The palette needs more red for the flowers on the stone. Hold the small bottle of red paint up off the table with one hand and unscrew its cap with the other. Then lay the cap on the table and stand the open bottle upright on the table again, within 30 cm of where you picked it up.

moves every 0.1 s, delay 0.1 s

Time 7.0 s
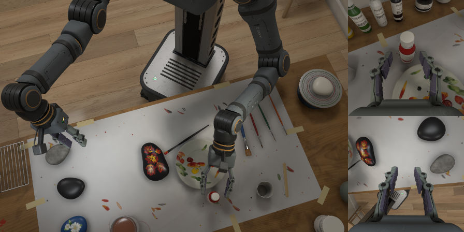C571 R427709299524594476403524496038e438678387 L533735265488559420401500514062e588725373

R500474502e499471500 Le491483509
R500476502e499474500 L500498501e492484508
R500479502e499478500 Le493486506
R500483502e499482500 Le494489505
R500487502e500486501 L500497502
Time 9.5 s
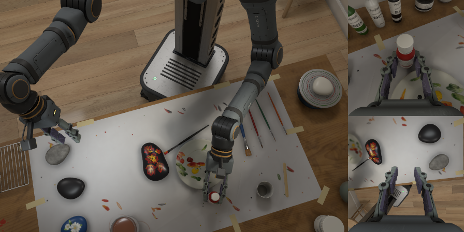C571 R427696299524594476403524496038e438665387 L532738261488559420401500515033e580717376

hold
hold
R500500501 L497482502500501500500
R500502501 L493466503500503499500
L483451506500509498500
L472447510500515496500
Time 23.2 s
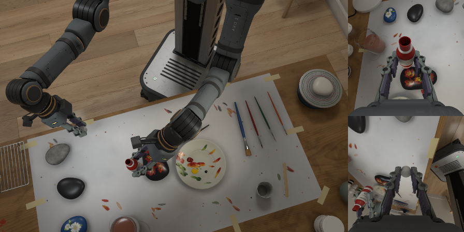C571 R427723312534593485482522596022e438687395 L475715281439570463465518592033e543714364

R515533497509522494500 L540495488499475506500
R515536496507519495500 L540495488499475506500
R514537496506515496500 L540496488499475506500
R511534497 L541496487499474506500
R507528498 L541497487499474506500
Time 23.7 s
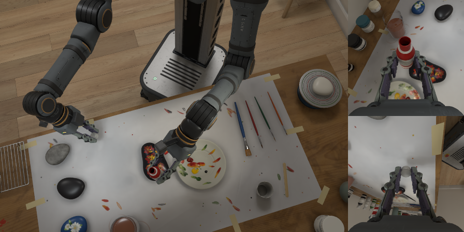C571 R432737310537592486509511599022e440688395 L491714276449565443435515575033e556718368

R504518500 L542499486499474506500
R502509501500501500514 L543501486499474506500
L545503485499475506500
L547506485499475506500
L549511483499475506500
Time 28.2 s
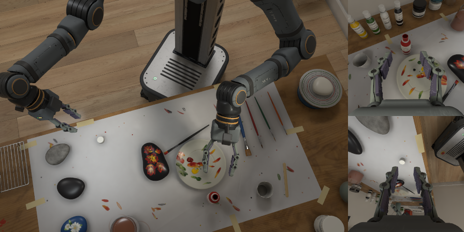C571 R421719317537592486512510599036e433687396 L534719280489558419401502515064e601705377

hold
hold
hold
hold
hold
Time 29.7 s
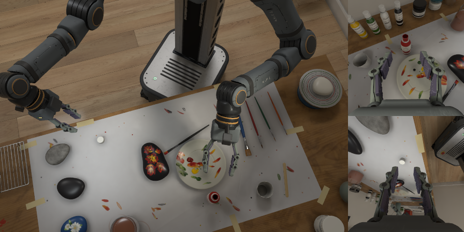C571 R421719317537592486512510599036e433687396 L534719280489558419401502515064e601705377

done
